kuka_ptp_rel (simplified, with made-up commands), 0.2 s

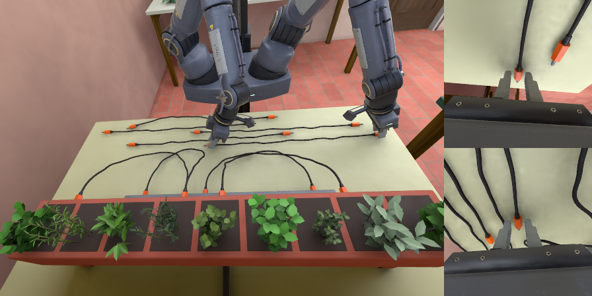R joints -50 59 -30 106 -20 44 135, 402 -98 24, 1 -43 -90, 100 2 0, 24. L joints -7 45 -50 108 -23 19 85, 394 485 23, -1 42 -91, -100 -2 0, 24. Torso joints 504. Base. Camera 868 2 583, -61 -9 -78, -1 99 -10

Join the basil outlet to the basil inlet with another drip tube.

R: PTP_REL {A1 0.25, A2 0.84, A3 0.04, A4 -0.04, A5 0.02, A6 -0.81, A7 0.23}
L: PTP_REL {A1 0.42, A2 0.78, A3 0.18, A4 0.02, A5 0.14, A6 -0.79, A7 0.22}
